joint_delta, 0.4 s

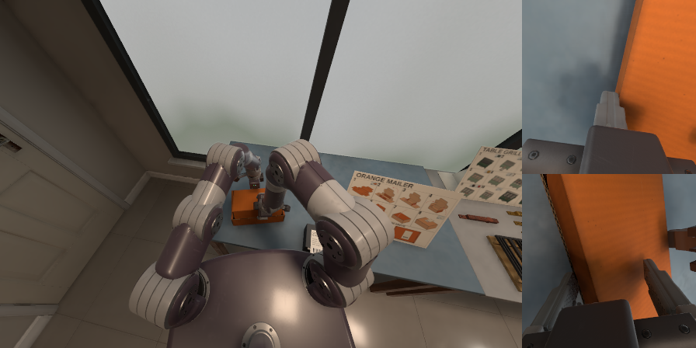R joints -25 17 58 101 2 -20 -66, 389 -38 117, 39 17 -91, 92 -5 39, 84. L joints -25 73 -9 81 0 29 -66, 526 -25 82, 8 -3 -100, -100 1 -8, 0. Torso joints 782. Base. Camera 17 -8 870, 60 -6 -80, -9 -100 0

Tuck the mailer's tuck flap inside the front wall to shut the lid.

R485530466484541607473510 L500500500500501500499500 B500500500
